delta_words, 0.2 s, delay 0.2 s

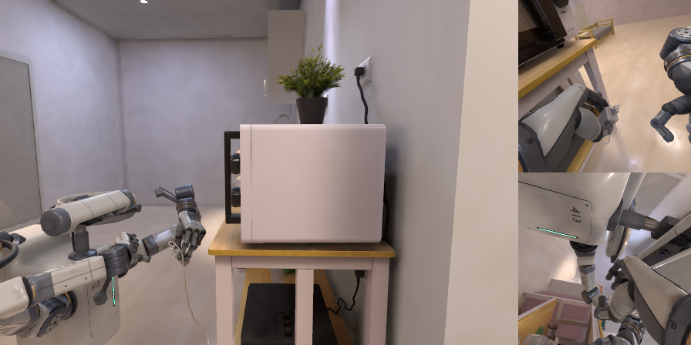R -365 364 911, 39 37 84, -85 -20 49, 20, tips 16 22 106, 17 72 108, 7 43 74, -10 40 66, -22 39 59. L -241 361 897, -23 90 -36, -69 10 71, 24, tips 12 -27 124, 25 -64 126, 7 -66 127, -10 -43 56, -22 -42 51. Camera 1067, 0 12 99, 100 0 0

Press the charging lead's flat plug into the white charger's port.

R up 3 open 1t500500500i500499499m500500500r500500500l500500500 L up 3 close 15t506468488i497518494m498518492r500500500l500500500
